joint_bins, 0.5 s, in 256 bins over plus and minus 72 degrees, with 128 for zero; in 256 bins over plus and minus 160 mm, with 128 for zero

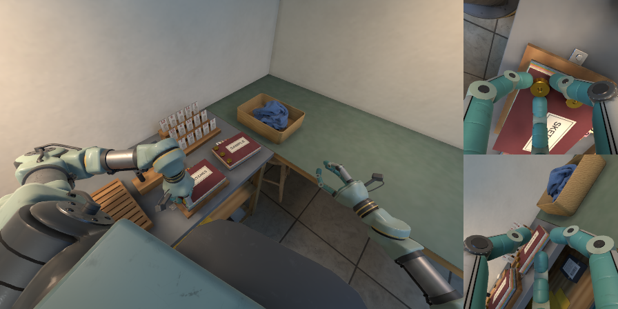R joints 31 38 -52 93 -28 12 -117, 587 -79 141, 64 77 -2, 6 -8 -99, 26, tips 0 -21 146, 18 10 146, -18 11 146. L joints 20 68 -40 140 -156 115 149, 280 320 71, 0 0 -100, -60 80 0, 23, tips 0 20 147, 18 -9 146, -15 -10 145. Torso joints 374. Base. Head 28 48. Camera 94 37 646, 59 31 -75, 46 -89 0

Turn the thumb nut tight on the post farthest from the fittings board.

128 128 128 128 128 128 128 47 128 128 128 128 128 128 128 128 128 130 129 126 128 129 126 119 7 128 124 128 124 128 128 130 130 129 128 128 128 128 128 128
